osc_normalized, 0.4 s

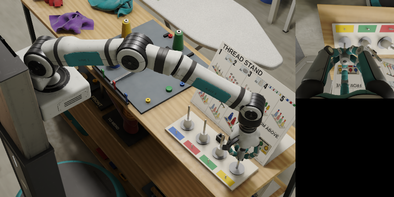R 471 -598 961, 0 0 -100, 79 62 0, 24, tips 0 -18 147, 18 -5 146, 12 17 148, -13 17 147, -20 -6 146. Base. Camera -344 -1133 2259, 41 54 -74, 80 -60 0

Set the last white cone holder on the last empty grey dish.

[0.000, -0.001, -0.307, 0.000, 0.000, 0.000, 0.89, 0.000, 0.000, 0.000, 0.000, 0.000, 0.000, 0.000, 0.000, 0.000, 0.000, 0.000, 0.000, 0.000, 0.000, 0.000, 0.000, 0.000, 0.000]
